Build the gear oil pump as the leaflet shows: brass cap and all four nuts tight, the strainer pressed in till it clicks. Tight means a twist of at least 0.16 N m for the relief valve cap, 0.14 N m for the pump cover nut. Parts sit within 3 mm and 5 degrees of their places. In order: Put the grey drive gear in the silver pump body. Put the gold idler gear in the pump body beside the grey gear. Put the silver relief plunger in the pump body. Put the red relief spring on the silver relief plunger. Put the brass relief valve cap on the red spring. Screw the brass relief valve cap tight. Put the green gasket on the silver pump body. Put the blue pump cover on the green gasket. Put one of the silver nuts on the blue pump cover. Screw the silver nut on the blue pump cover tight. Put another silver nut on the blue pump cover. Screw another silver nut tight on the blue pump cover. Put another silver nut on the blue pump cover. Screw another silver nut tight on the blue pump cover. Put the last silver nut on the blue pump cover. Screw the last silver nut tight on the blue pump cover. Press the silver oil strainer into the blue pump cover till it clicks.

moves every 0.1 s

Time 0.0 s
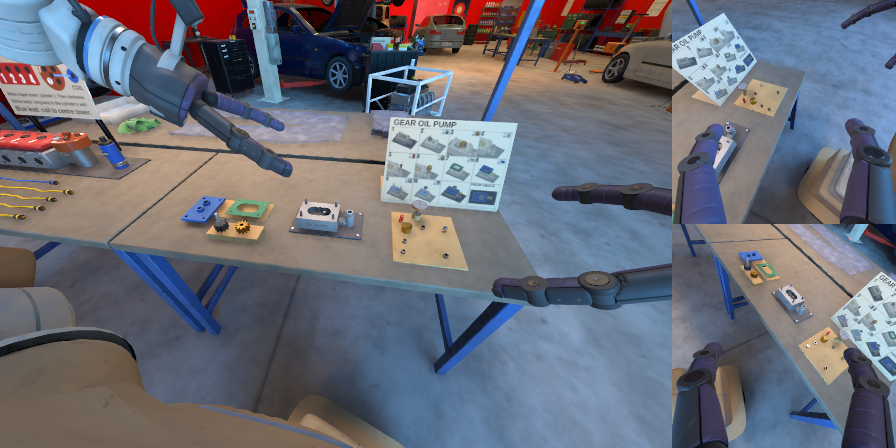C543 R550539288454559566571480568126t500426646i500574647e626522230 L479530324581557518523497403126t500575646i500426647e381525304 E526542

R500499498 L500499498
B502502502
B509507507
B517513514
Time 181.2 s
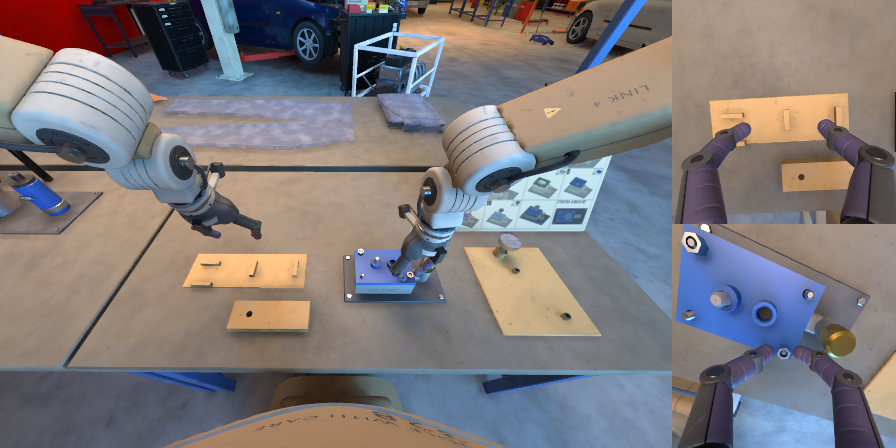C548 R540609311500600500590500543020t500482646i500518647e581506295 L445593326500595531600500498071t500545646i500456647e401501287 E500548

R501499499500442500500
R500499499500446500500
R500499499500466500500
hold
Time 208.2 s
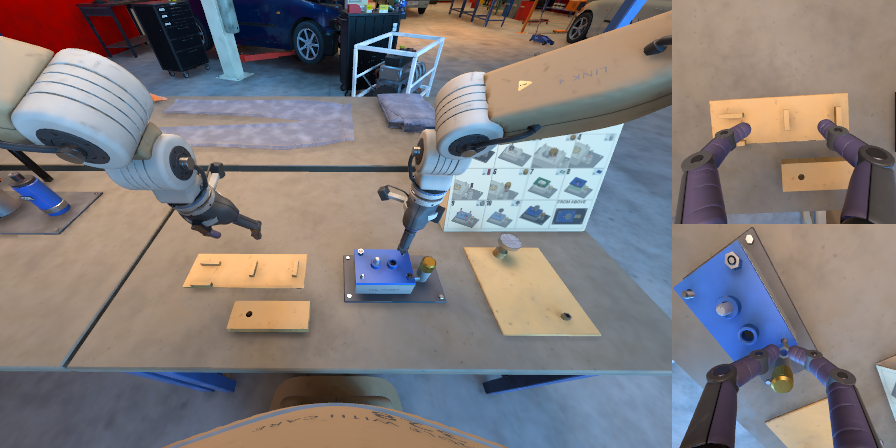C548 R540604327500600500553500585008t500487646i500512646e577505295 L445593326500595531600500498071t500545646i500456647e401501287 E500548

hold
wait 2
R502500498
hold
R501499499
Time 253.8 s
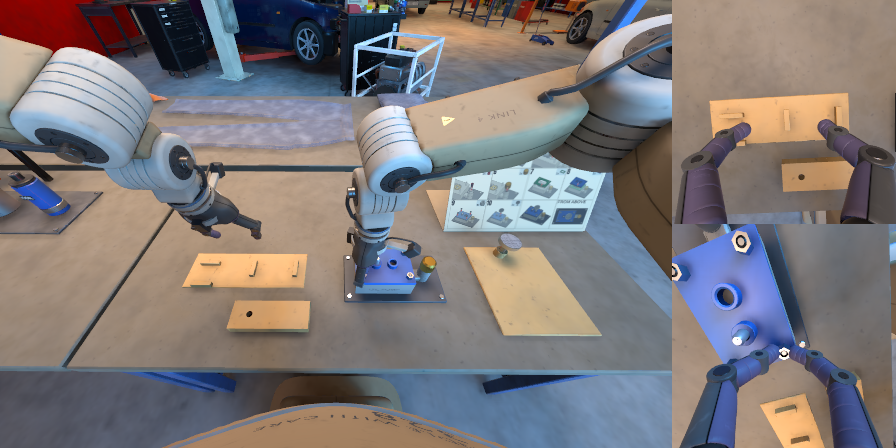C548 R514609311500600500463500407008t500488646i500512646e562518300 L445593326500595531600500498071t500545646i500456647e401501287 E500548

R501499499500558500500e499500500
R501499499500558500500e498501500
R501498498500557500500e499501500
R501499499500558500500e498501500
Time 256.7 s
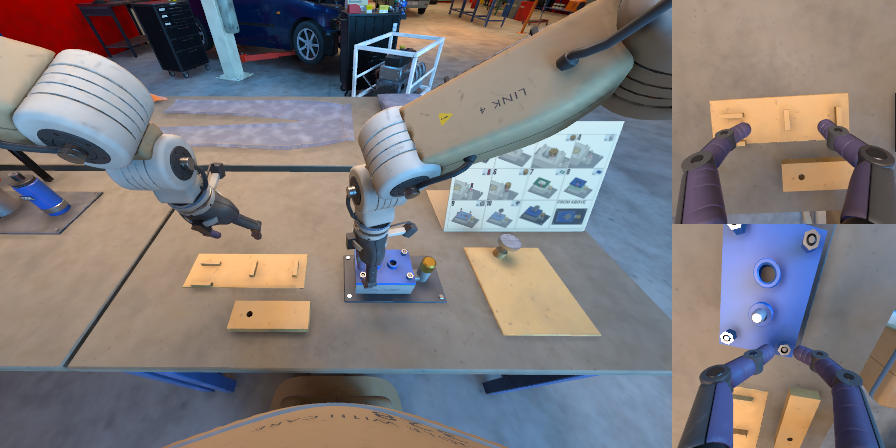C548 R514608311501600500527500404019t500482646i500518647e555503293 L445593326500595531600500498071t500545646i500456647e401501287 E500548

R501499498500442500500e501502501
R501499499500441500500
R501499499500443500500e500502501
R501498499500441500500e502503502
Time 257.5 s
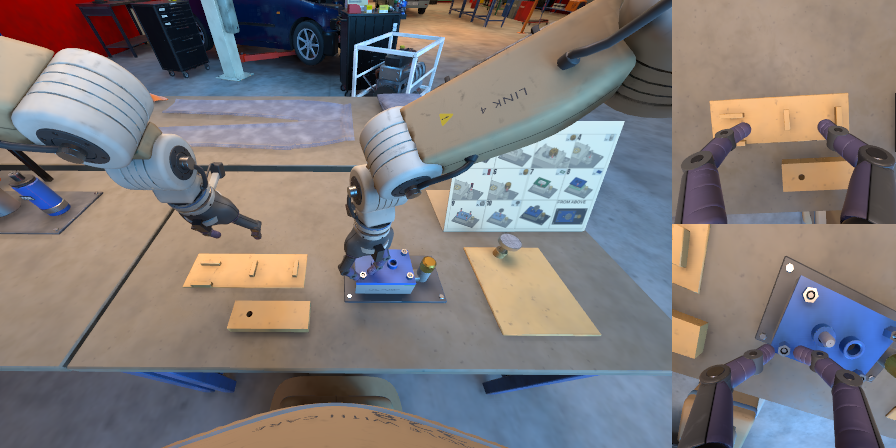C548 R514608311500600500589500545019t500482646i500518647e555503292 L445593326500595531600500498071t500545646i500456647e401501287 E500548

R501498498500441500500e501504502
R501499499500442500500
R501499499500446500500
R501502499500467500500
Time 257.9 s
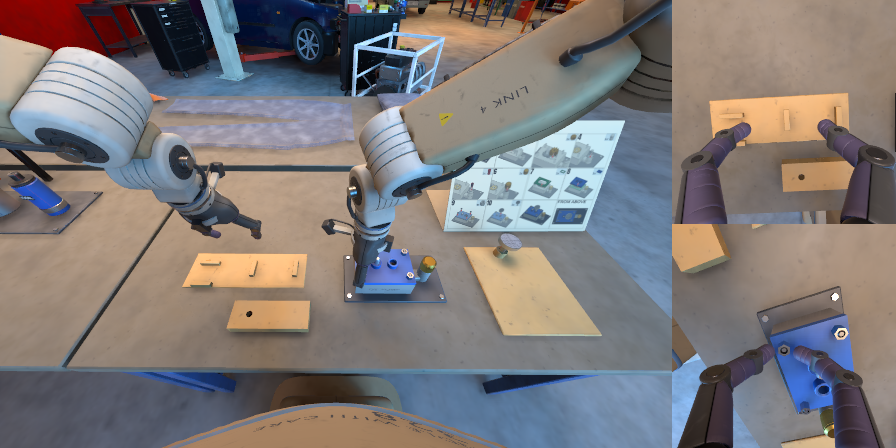C548 R514608311501600500534500594019t500482646i500518647e554502292 L445593326500595531600500498071t500545646i500456647e401501287 E500548

R501505499500488500500
hold
R501500499
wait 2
Rt500505500i500495500
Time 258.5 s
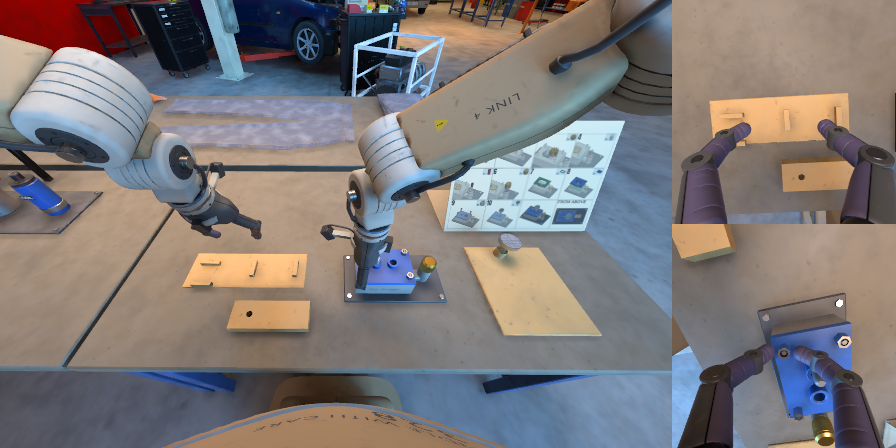C548 R514609311501600500524500597019t500482646i500518647e553502292 L445593326500595531600500498071t500545646i500456647e401501287 E500548

R501499499500501500500
R501499499500502500500t500505500i500495500
Rt500505500i500495500
R501499499500502501500t500501500i500499500
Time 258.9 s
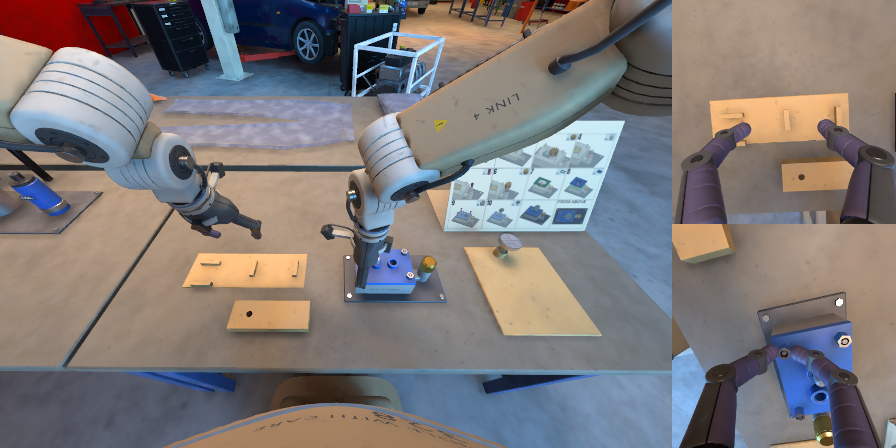C548 R514609311501600500526500597011t500487646i500514647e553503292 L445593326500595531600500498071t500545646i500456647e401501287 E500548

R501499499500506501500t500504498i500493497
R501499499500525500500t500508496i500487494
R501499499500546500500t500511495i500483492
R501499499501556500500i500484493
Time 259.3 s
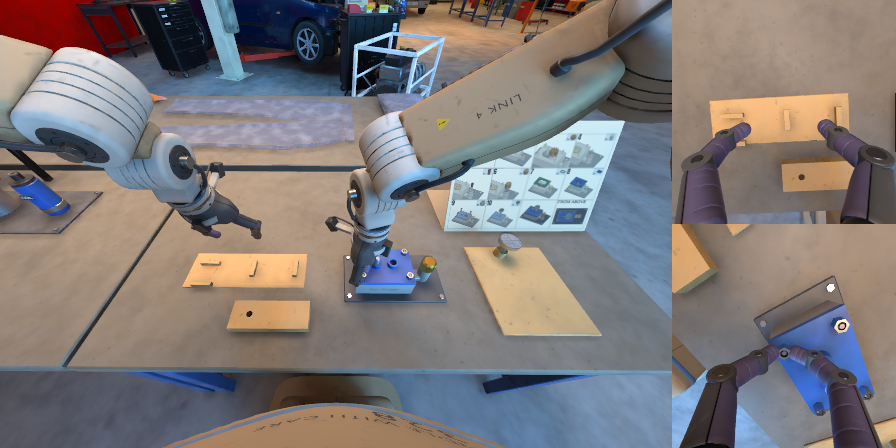C548 R514609311500600499560500580008t500487646i500512646e556505294 L445593326500595531600500498071t500545646i500456647e401501287 E500548

R501498499501558500500
R501498499500559500500
R501499499500558500500
R501498499500557500500
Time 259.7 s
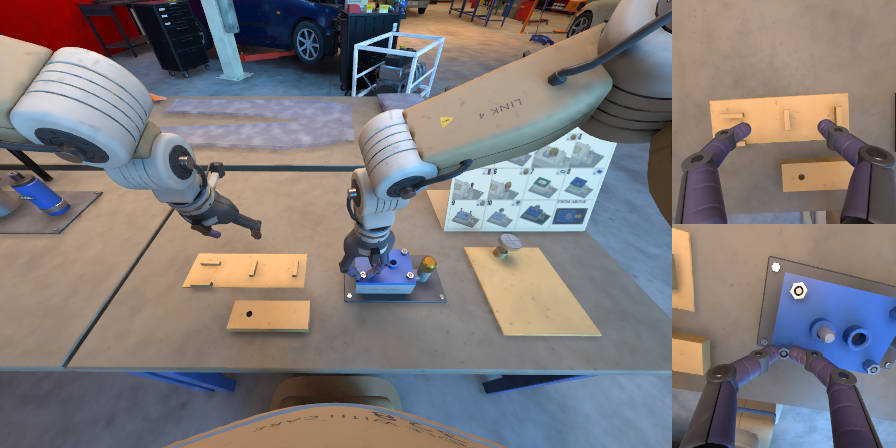C548 R514609311500600500599500516008t500487646i500512646e559510297 L445593326500595531600500498071t500545646i500456647e401501287 E500548

R501498499500558499500
R500499499500559499500
R500498499501558500500
R501498499501557500500
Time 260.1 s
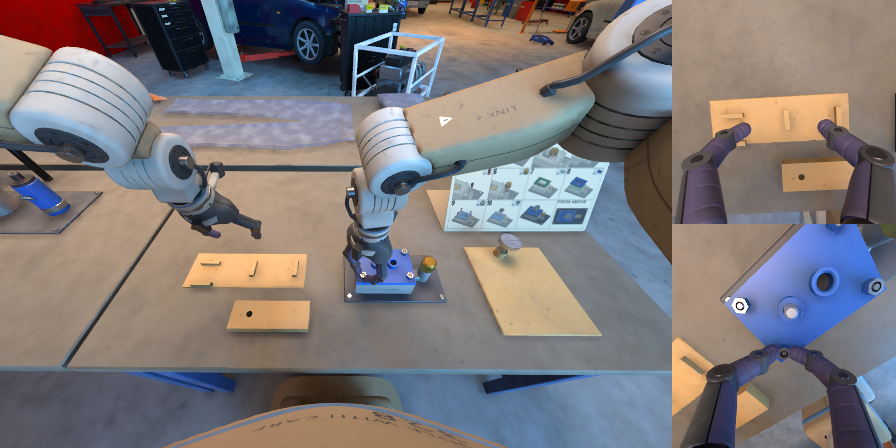C548 R514609311500600500574499433008t500488646i500512646e561515299 L445593326500595531600500498071t500545646i500456647e401501287 E500548

R501499498500557500500e502509503
R501498498500557500500
R501498499500558500500e500503501
R501499499500558500500
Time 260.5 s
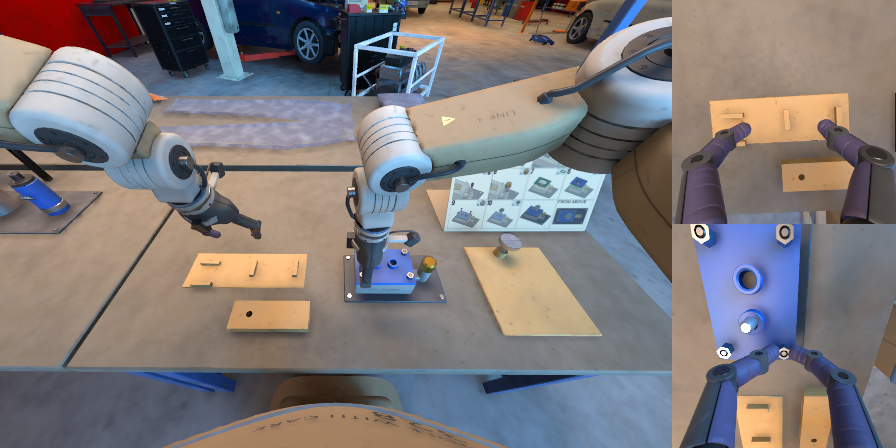C548 R514609311500600500485500401008t500488646i500512646e562518300 L445593326500595531600500498071t500545646i500456647e401501287 E500548

R501498499500557500500e499500500
R501498499500558500500e498498499
R501498499500559500500e497498499
R501498499500558500500
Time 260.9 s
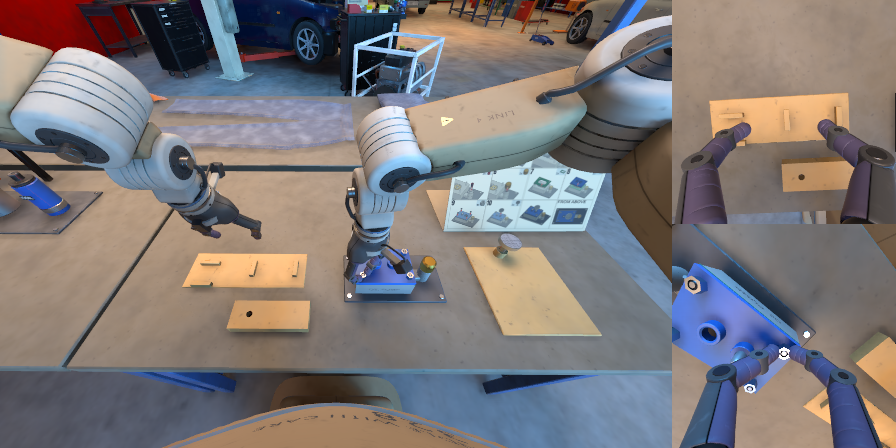C548 R514610311500600500415500448008t500488646i500512646e562518300 L445593326500595531600500498071t500545646i500456647e401501287 E500548

R501498499500559500500e499500500
R501498499500558500500
R501498498501558500500e498498499
R501498499501558500500
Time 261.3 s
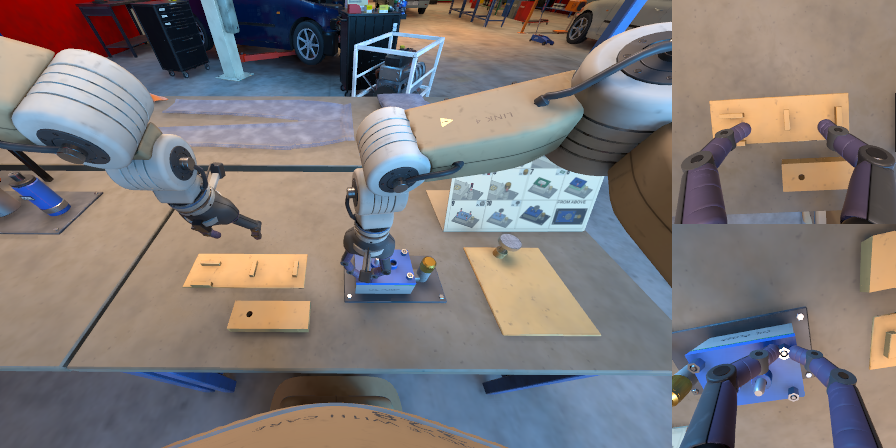C548 R514610311500600500406500534008t500488646i500512646e562518300 L445593326500595531600500498071t500545646i500456647e401501287 E500548

R501498499500553500500e500504501
R501498499500534500500
R501498499500511500500
hold
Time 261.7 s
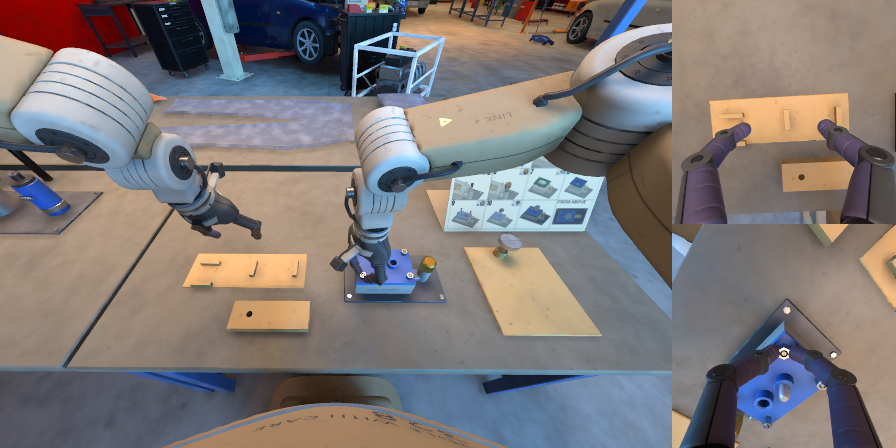C548 R514610311501600500435501576008t500488646i500512646e562519300 L445593326500595531600500498071t500545646i500456647e401501287 E500548

hold
Rt500505498i500492497
R501498499500499500500t500501500i500499500
R501498499500498500500t500498500i500502500
R501498499500494500500t500496500i500504500
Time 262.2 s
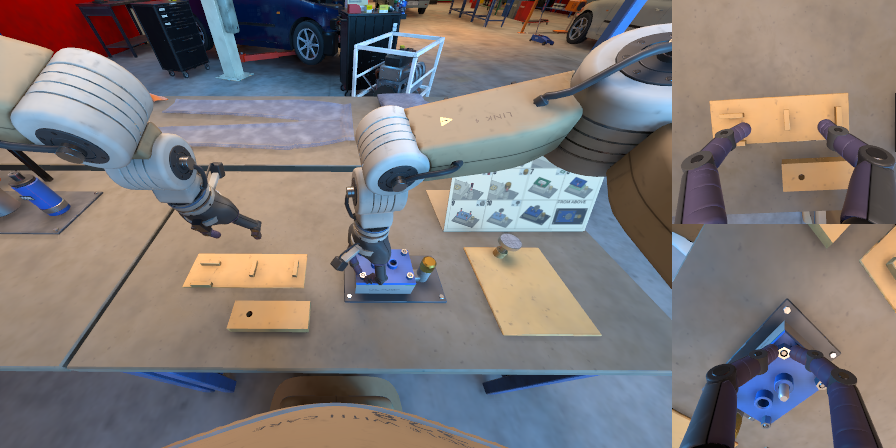C548 R514609311501600500434501575011t500486646i500513647e562519300 L445593326500595531600500498071t500545646i500456647e401501287 E500548

R501496499500474500500t500496499i500504499
R501495498500453500500i500503500e497487496
R500496498500445500500t500498500e496485495
R500497499500443501500e496488495
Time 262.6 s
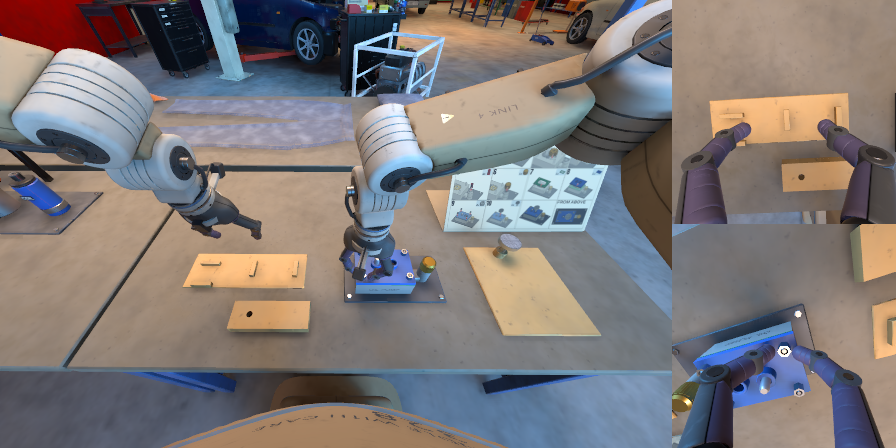C548 R514608311501600500403501525018t500482645i500517646e561515299 L445593326500595531600500498071t500545646i500456647e401501287 E500548

R501498499499443500500i500501500
R501499499500442500500
R501499499500442500500
R501498499500441500500e494489495
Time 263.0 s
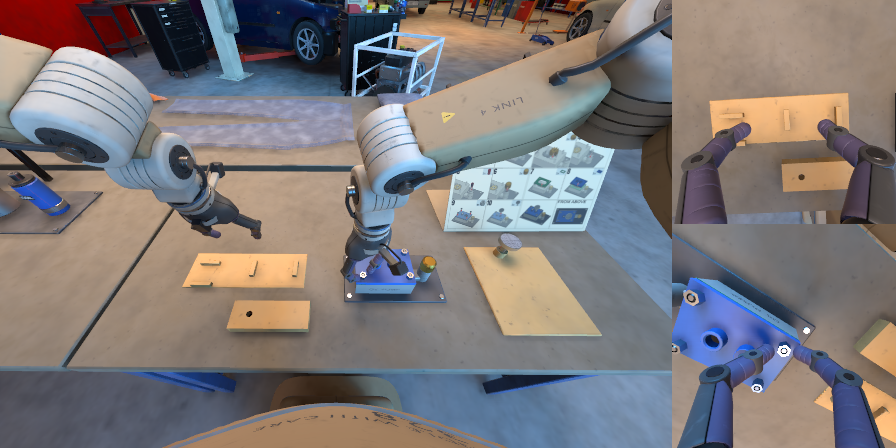C548 R514608311501600500419501441019t500482646i500518646e559510297 L445593326500595531600500498071t500545646i500456647e401501287 E500548

R501498499500443500500
R501499498499442500500
R501499499499443500500e493490493
R501498499500443501500
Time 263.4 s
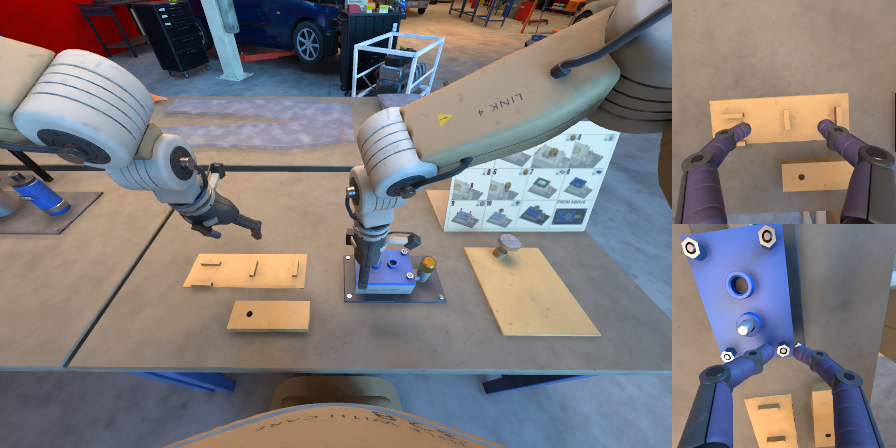C548 R514608311501600499493500400020t500482646i500518646e556505294 L445593326500595531600500498071t500545646i500456647e401501287 E500548

R501498499500441501500e496494496
R501498499500443500500
R501499499500443500500e499502501
R501499499500441500500e503504503
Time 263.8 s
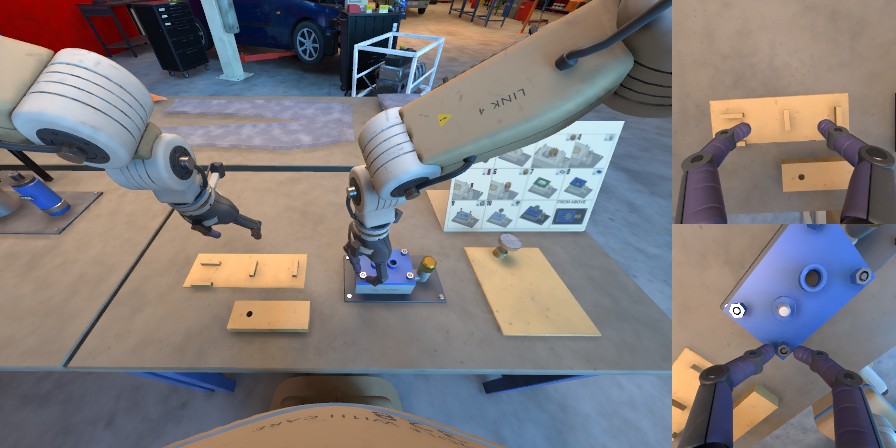C548 R514608311501600500566499425020t500482646i500518646e555503293 L445593326500595531600500498071t500545646i500456647e401501287 E500548

R501498499500443501500
R501498498500442501500e500502501
R501498498500441500500
R501499499500443500500e499502501
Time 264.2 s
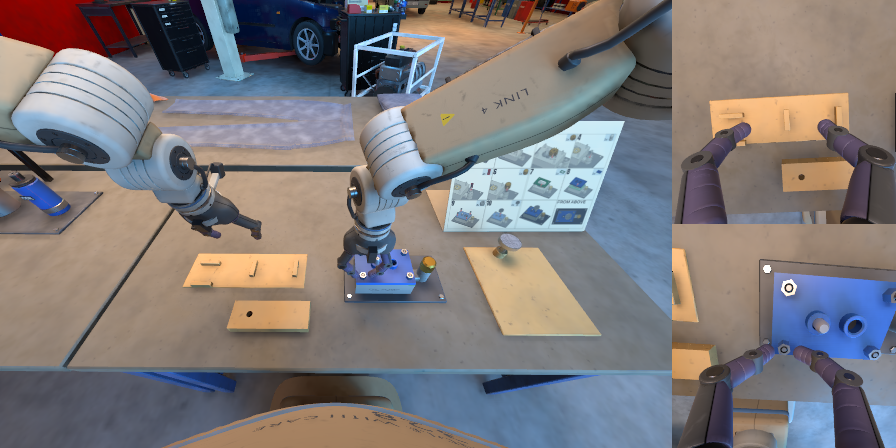C548 R514608311500600500599500513020t500482646i500518646e555503293 L445593326500595531600500498071t500545646i500456647e401501287 E500548

R501499499500441500500e500503502
R501499500500443500500e499501500
R501498499500443500500e500501500
R501498499500446500500
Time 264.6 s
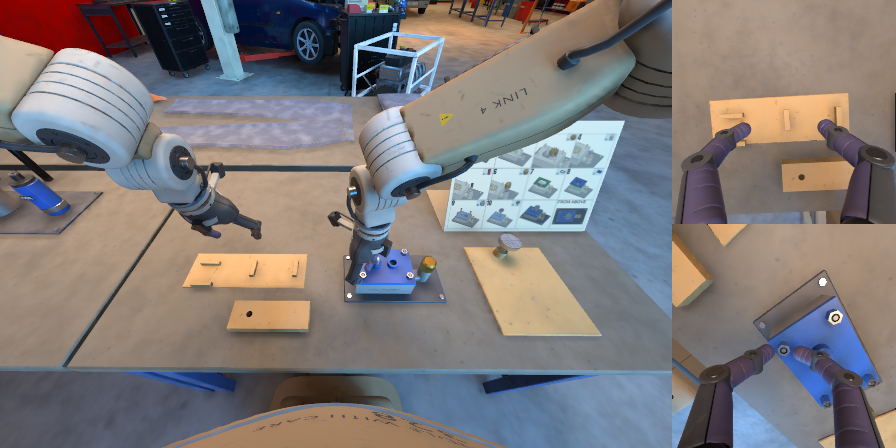C548 R514608311501600500553500585020t500482646i500518646e555503293 L445593326500595531600500498071t500545646i500456647e401501287 E500548

R501501499500466500500
R501503499
R501502499
hold
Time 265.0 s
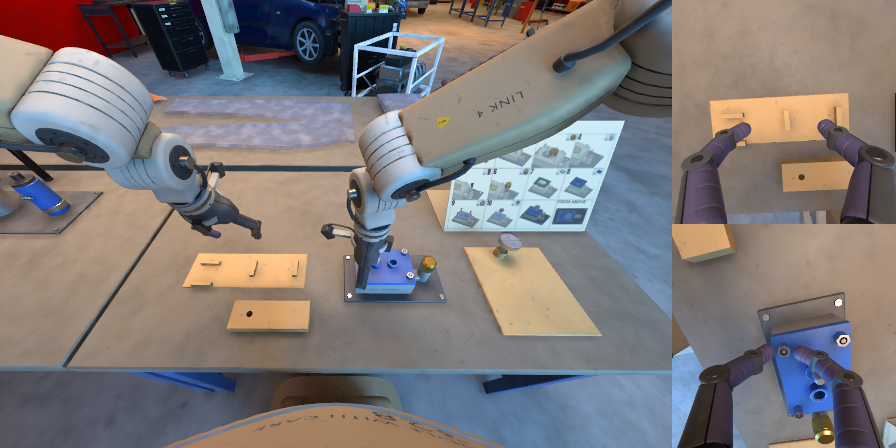C548 R514609311501600500525500597020t500482646i500518646e554503292 L445593326500595531600500498071t500545646i500456647e401501287 E500548

hold
Rt500505500i500495500
R501499499500501500500
R501499499500502500500
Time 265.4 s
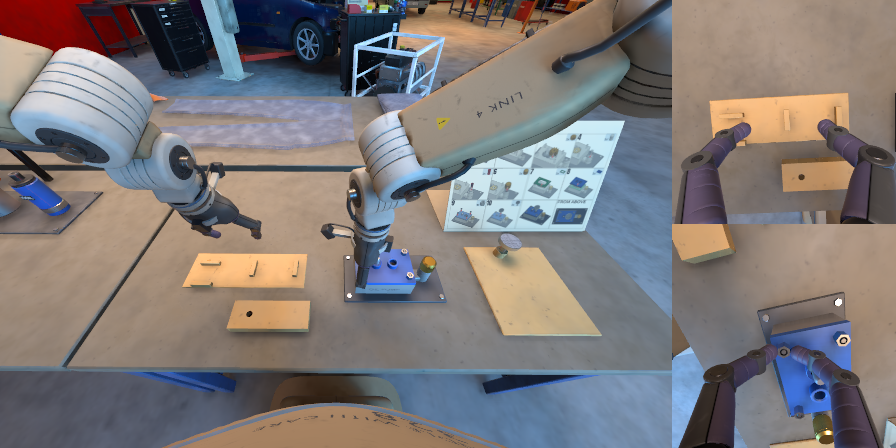C548 R514609311501600500526500597012t500486646i500514646e554503292 L445593326500595531600500498071t500545646i500456647e401501287 E500548

Rt500505500i500495500
R501498499500502500500t500499500i500495500
Rt500509496i500487494
R501499499500502500500t500518490i500473485
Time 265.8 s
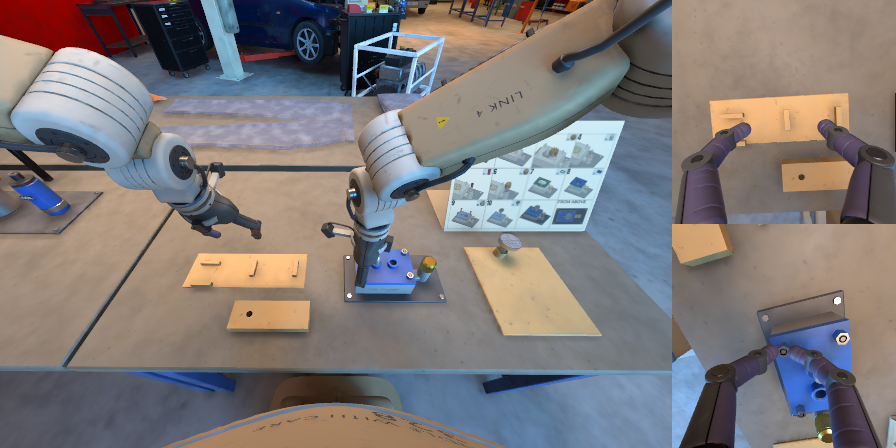C548 R514609311501600500529500596008t500487646i500512647e554503292 L445593326500595531600500498071t500545646i500456647e401501287 E500548

R501499498500505501500t500526485i500464476
R501499498500524501500t500525486i500466478
R501500498500544500500t500522488
R500502498500553500500t500518491i500471482
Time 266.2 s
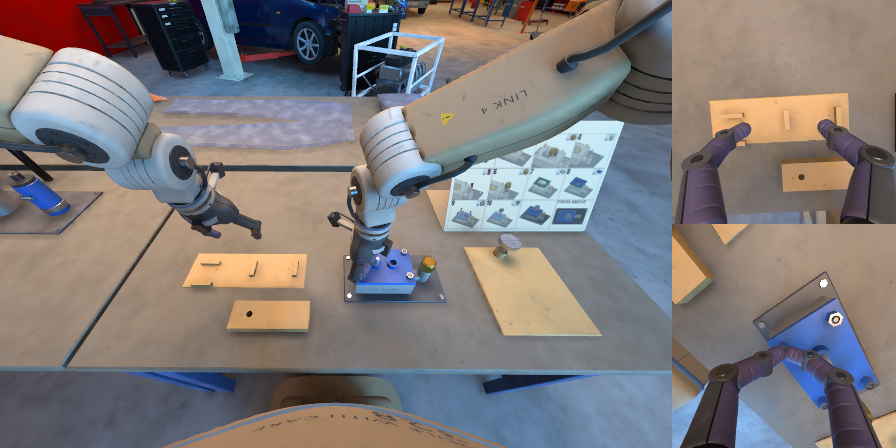C548 R514608311500600500567500574000t500494642i500507644e556504294 L445593326500595531600500498071t500545646i500456647e401501287 E500548

R500502498500555500500t500518490i500470481
R500502498500556500500
R500502498500556500500
R500502498500555500500
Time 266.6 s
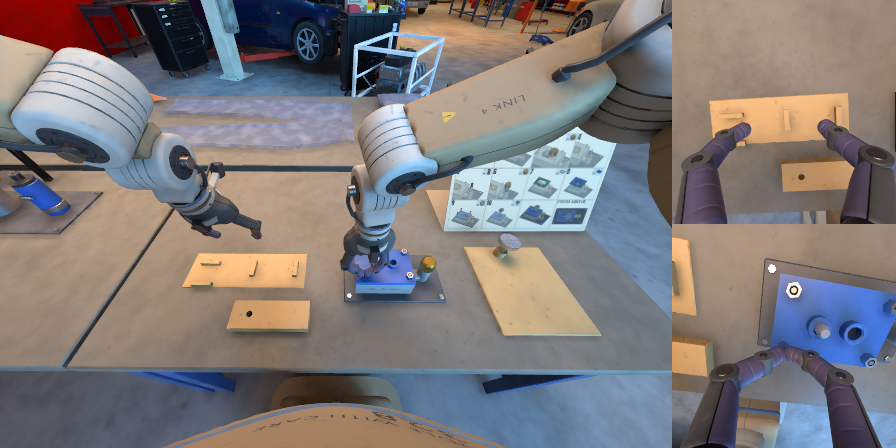C548 R514608311500600500600500501000t500494643i500507644e559509297 L445593326500595531600500498071t500545646i500456647e401501287 E500548

R500502498500556500500
R500502499500556500500
R500502499500556500500
R500502499500555500500
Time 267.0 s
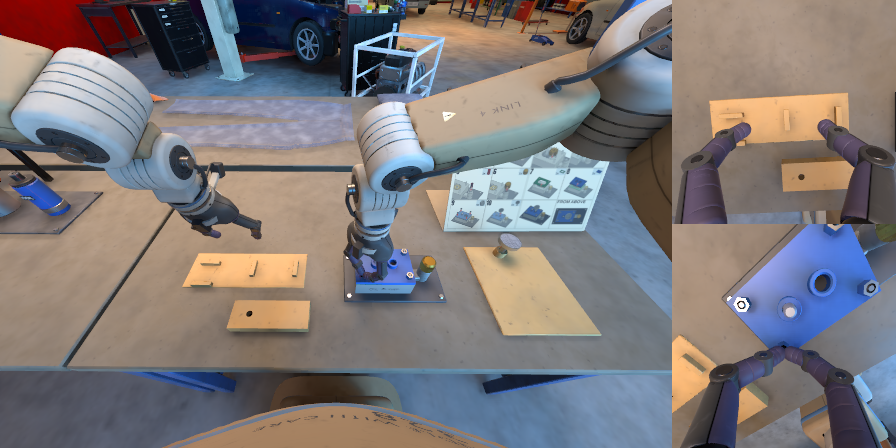C548 R514608311501600500567499426000t500494643i500507644e561514299 L445593326500595531600500498071t500545646i500456647e401501287 E500548

R500502499501556500500
R500503499501555500500e501509503
R500503499500555500500e499503501
R500503500500555500500
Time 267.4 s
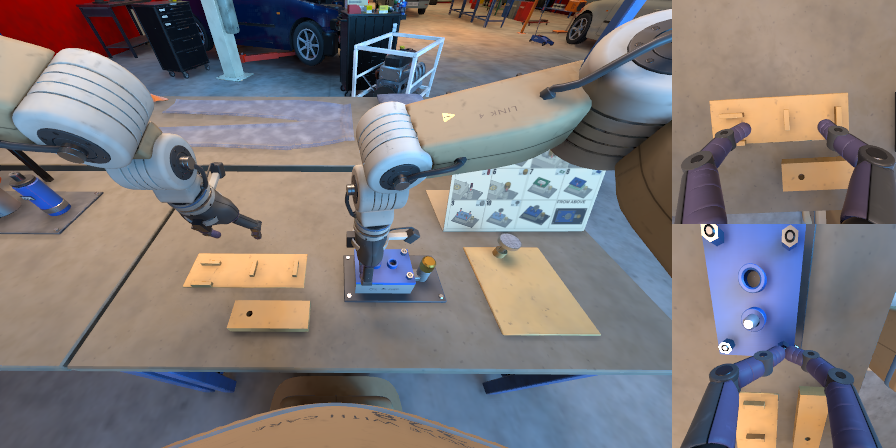C548 R514608311501600500491500400000t500494643i500507644e562517300 L445593326500595531600500498071t500545646i500456647e401501287 E500548

R501503500500555500500e500503501
R501503500500556500500
R501503499501556500500e498501500
R501503499501556500500
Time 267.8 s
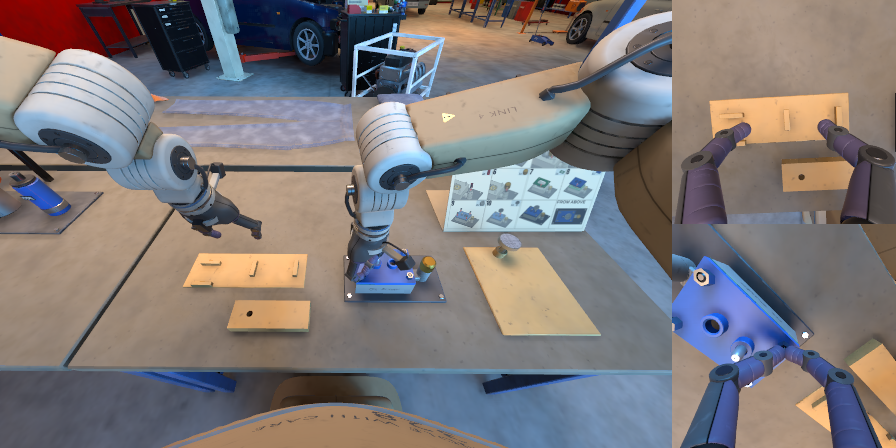C548 R514608311500600500420501440000t500493643i500508644e562517300 L445593326500595531600500498071t500545646i500456647e401501287 E500548

R501503499500555500500e498501500
R501503500500555500500
R502503499500554500500e499501500
R502503499500556500500
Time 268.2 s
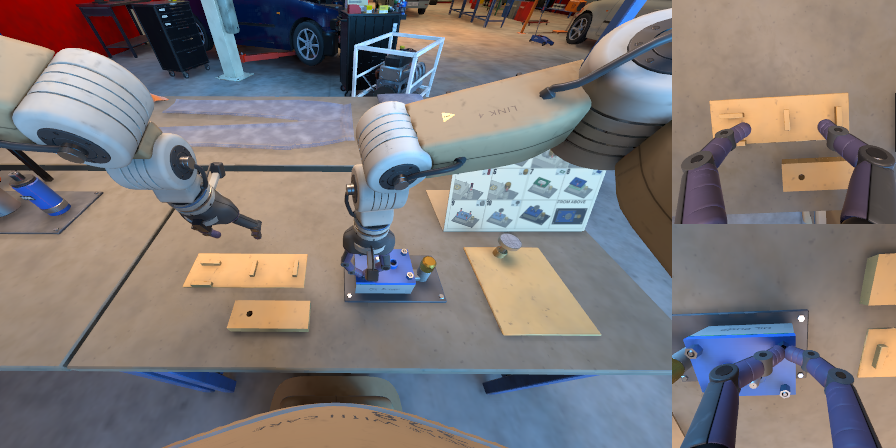C548 R514608311500600500402500518000t500493643i500508645e562517300 L445593326500595531600500498071t500545646i500456647e401501287 E500548

R502503499500551500500e501507502
R502503499500533500500
hold
R502503498500503500500
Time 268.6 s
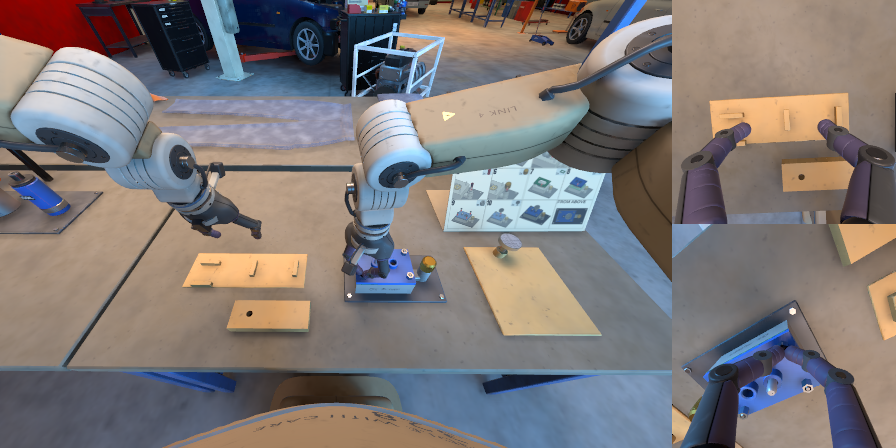C548 R514608312500600500416500554000t500493643i500508645e562518300 L445593326500595531600500498071t500545646i500456647e401501287 E500548

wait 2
Ri500469480
Rt500508495i500482489
Rt500486501i500508499
Rt500475503i500527502
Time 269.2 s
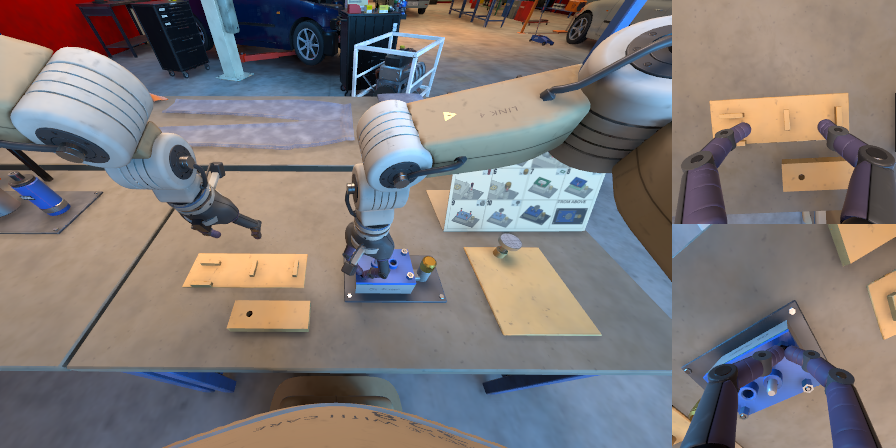C548 R514608311500600500416500554000t500492643i500508645e563518300 L445593326500595531600500498071t500545646i500456647e401501287 E500548

Rt500473504i500532502
Rt500475502i500530502
Rt500488500i500513500
Rt500495500i500503500
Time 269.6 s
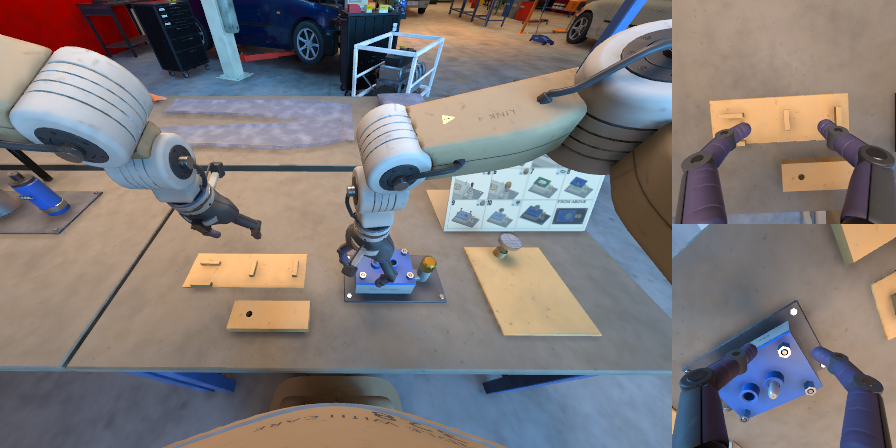C548 R514609311500600500416500555062t500461646i500540646e562519300 L445593326500595531600500498071t500545646i500456647e401501287 E500548

hold
Rt500501500
R501498499
R501492499e499493498
R504485500e501483495
R510475501501499500500e508477493
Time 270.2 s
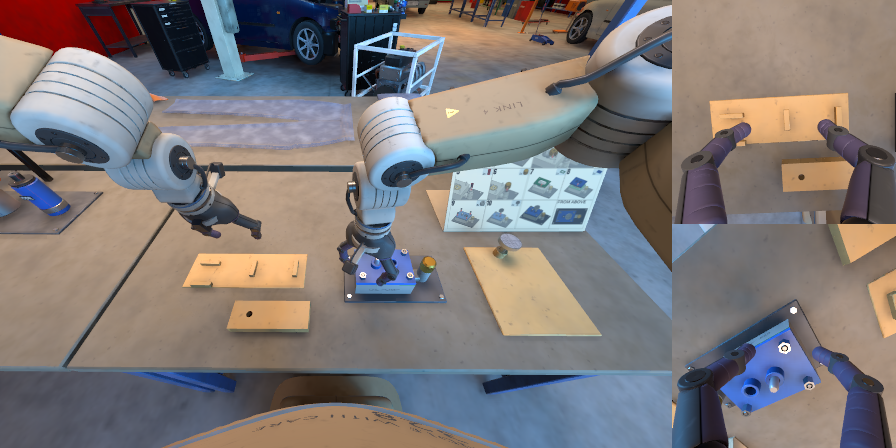C548 R514607311500600500416500555061t500461646i500539646e563515299 L445593326500595531600500498071t500545646i500456647e401501287 E500548

R518468503502499499500
R530472506503498499500
R540482508503497499500
R547490510504497498500e533484489
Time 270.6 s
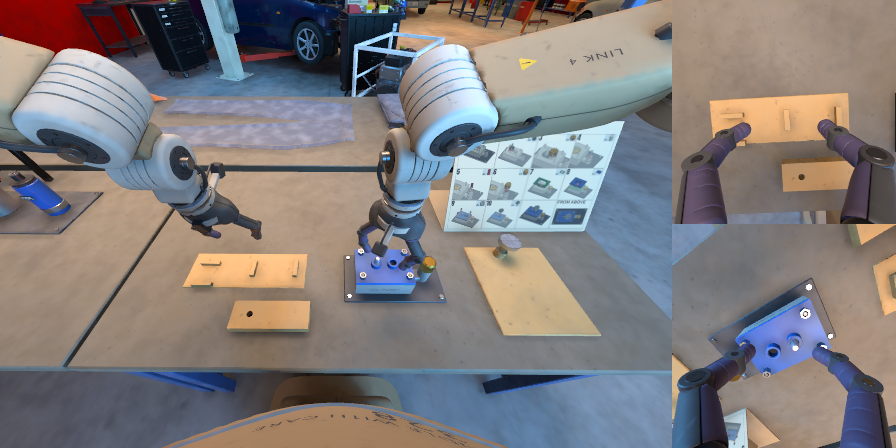C548 R527595314501600504415499552061t500461646i500539646e574507296 L445593326500595531600500498071t500545646i500456647e401501287 E500548

R551496511504497497500e533486488
R552498511504497497500e536494489
R552498512505497497500e537499489
R552499512505497497500e536501488
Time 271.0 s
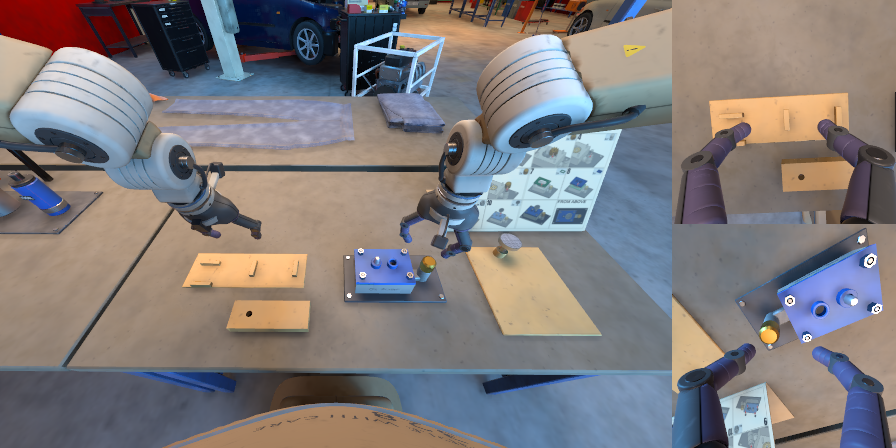C548 R549594320504599511412498548061t500461646i500539646e591502290 L445593326500595531600500498071t500545646i500456647e401501287 E500548

R552499511504497497500e535501486
R553499511505497497500e536508486
R552498512505497497500
R551499512505497497500
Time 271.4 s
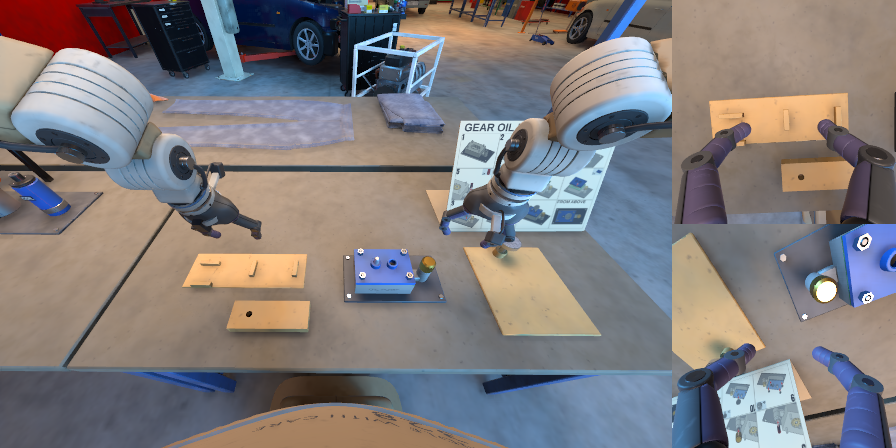C548 R572594326507598518410498543061t500461646i500539646e607505283 L445593326500595531600500498071t500545646i500456647e401501287 E500548

R553499512505497497500
R551498512505497497500
R551499512505497496500e523508482
R546502510505497496500
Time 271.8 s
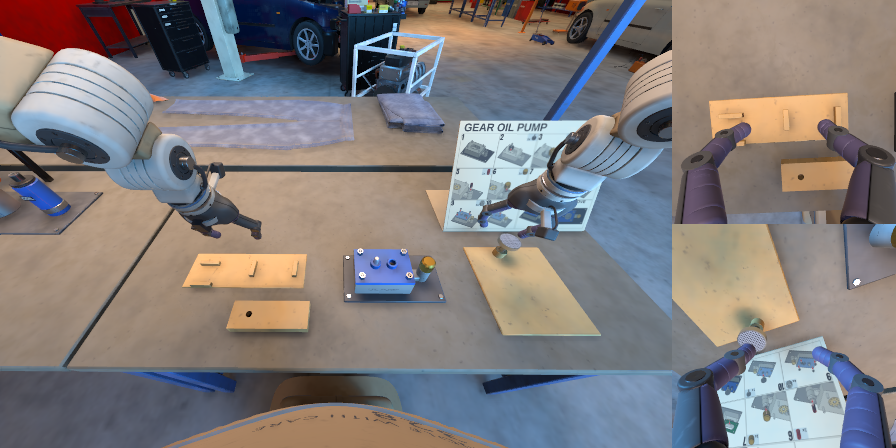C548 R595595332510596525408499539061t500461646i500539646e620510274 L445593326500595531600500498071t500545646i500456647e401501287 E500548

R540506509504497497500e518518488
R529515507503498498500e514523495
R516522503e509524501
R506520501e505520503
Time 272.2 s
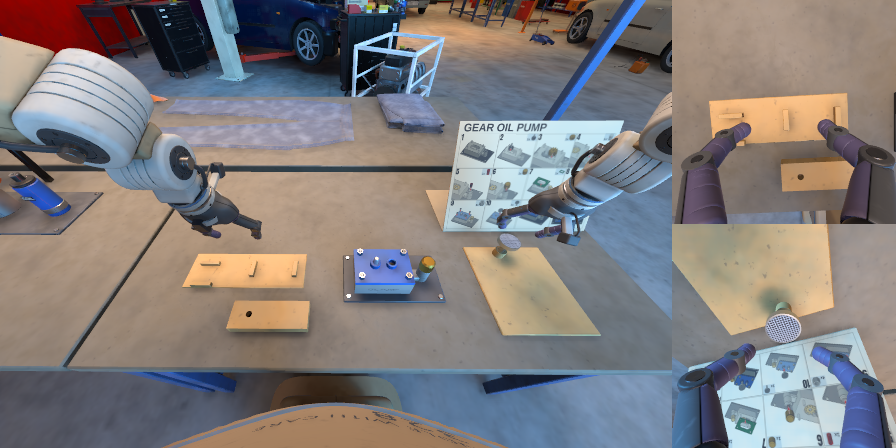C548 R609601335511595529407500536061t500461646i500538646e626519271 L445593326500595531600500498071t500545646i500456647e400501287 E500548

R501514500501500499500
R498506499
hold
hold
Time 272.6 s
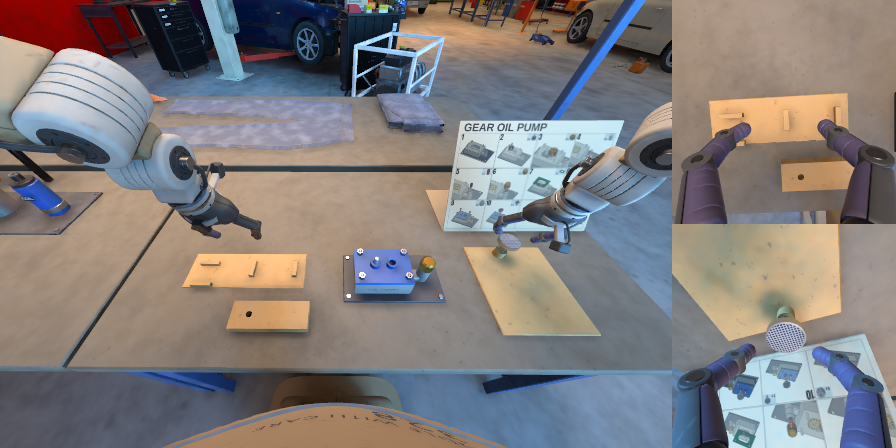C548 R609606335512595530407500536061t500461646i500539646e627522271 L445593326500595531600500498071t500545646i500456647e401501287 E500548

hold
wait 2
R498498499
R497498499
hold
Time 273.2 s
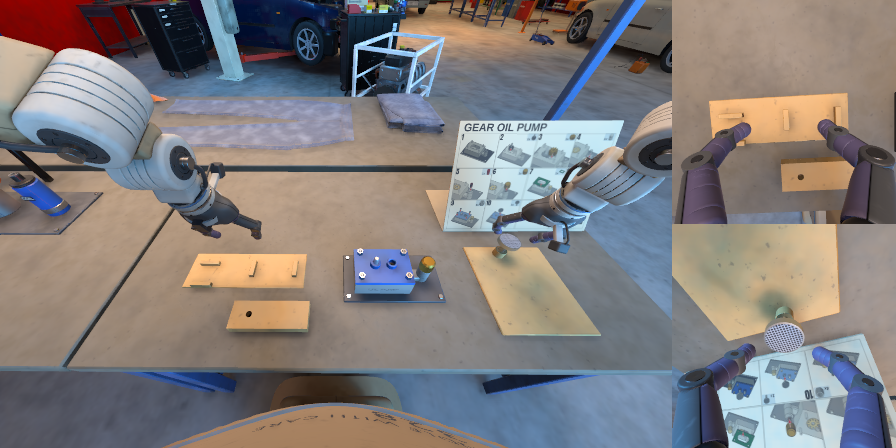C548 R609605335512595530407500536061t500461646i500539646e627522271 L445593326500595531600501498071t500545646i500456647e401501287 E500548

hold
hold
R500501499
R500505499
R500510499
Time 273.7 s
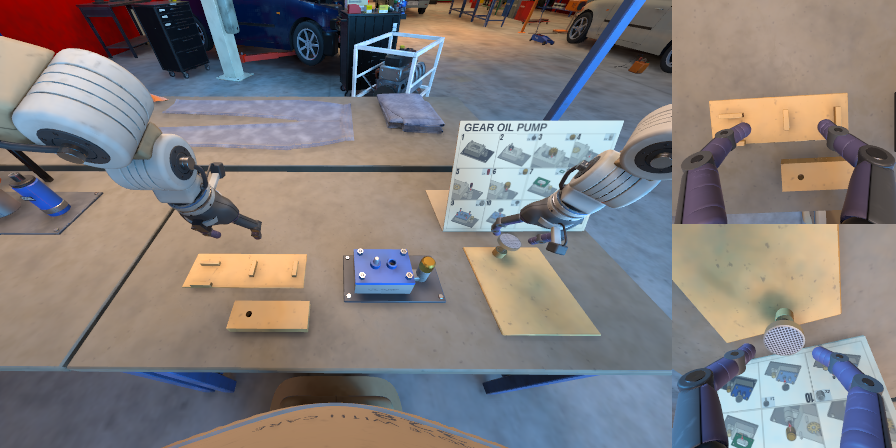C548 R609607336512595530407500536061t500461646i500539646e627522272 L445593326500595531600500498071t500545646i500456647e401501287 E500548

R499513499501500500500
R499510499e501511502
R499506499e500510503
R499502499e500506502
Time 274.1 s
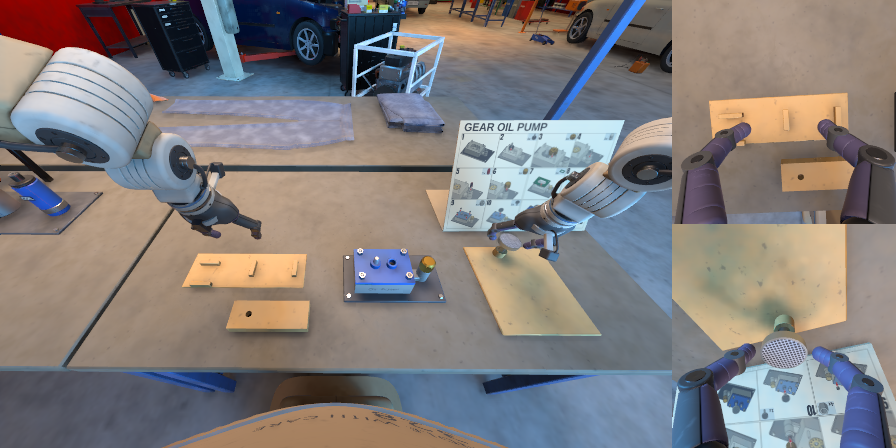C548 R609612336512595530407500536061t500461646i500539646e627526272 L445593326500595531600500498071t500545646i500456647e401501287 E500548

hold
hold
hold
Rt500505500i500495500
hold
